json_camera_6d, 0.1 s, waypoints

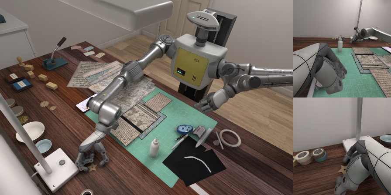R -212 282 685, 16 98 7, -92 17 -35, 29, tips 14 18 122, 17 80 124, 7 47 80, -11 44 71. L 247 42 850, -67 37 64, 48 -43 76, 0, tips 22 -48 87, 19 -50 134, 6 -47 80, -11 -43 71. Camera 696, 8 -73 -68
{"right": {"position": [-0.212, 0.282, 0.685], "rotation": [0.355, 0.010, -0.935, -0.921, 0.173, -0.348], "gripper": 0.029, "thumb": [0.014, 0.018, 0.122], "index": [0.017, 0.080, 0.124], "middle": [0.007, 0.047, 0.080], "ring": [-0.011, 0.044, 0.071]}, "left": {"position": [0.247, 0.042, 0.850], "rotation": [-0.560, -0.821, -0.110, 0.484, -0.432, 0.761], "gripper": 0.000, "thumb": [0.022, -0.048, 0.087], "index": [0.019, -0.050, 0.134], "middle": [0.006, -0.047, 0.080], "ring": [-0.011, -0.043, 0.071]}}

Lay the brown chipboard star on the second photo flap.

{"right": {"position": [-0.213, 0.287, 0.687], "rotation": [0.363, 0.011, -0.932, -0.918, 0.173, -0.356], "gripper": 0.026, "thumb": [0.014, 0.021, 0.122], "index": [0.016, 0.079, 0.124], "middle": [0.007, 0.047, 0.081], "ring": [-0.011, 0.044, 0.071]}, "left": {"position": [0.246, 0.042, 0.850], "rotation": [-0.557, -0.823, -0.111, 0.486, -0.431, 0.760], "gripper": 0.000, "thumb": [0.022, -0.048, 0.087], "index": [0.019, -0.051, 0.134], "middle": [0.006, -0.047, 0.080], "ring": [-0.011, -0.043, 0.071]}}
